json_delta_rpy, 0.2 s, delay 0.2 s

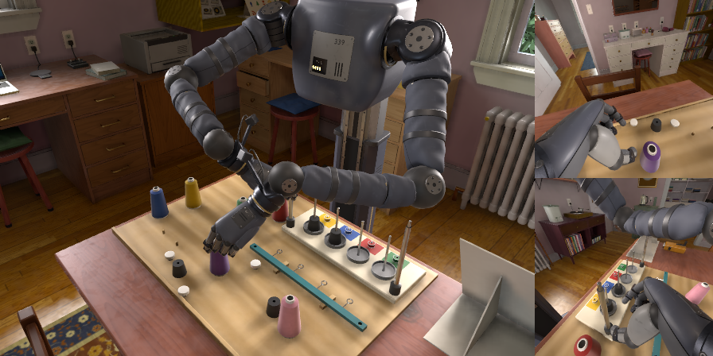R 350 33 160, -55 -1 -83, -1 100 -1, 28, tips 16 17 124, 15 76 125, 6 43 74, -10 40 66, -22 39 60. L 585 36 145, -2 -48 -88, -100 3 1, 26, tips 15 -18 124, 15 -75 125, 6 -43 74, -10 -40 66, -22 -40 60. Base. Camera 1048 582 746, -65 -56 -52, -65 76 -1

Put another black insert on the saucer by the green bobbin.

{"right": {"position": {"x": 8.3, "y": -26.6, "z": 12.3}, "rotation": {"roll": 0.0, "pitch": -0.2, "yaw": -7.8}, "grip": 0.28, "thumb": {"thumb_x": -1.1, "thumb_y": 1.0, "thumb_z": 0.0}}, "left": {"position": {"x": 15.1, "y": -39.6, "z": -18.3}, "rotation": {"roll": -1.8, "pitch": 0.3, "yaw": -5.2}, "grip": 0.28}}
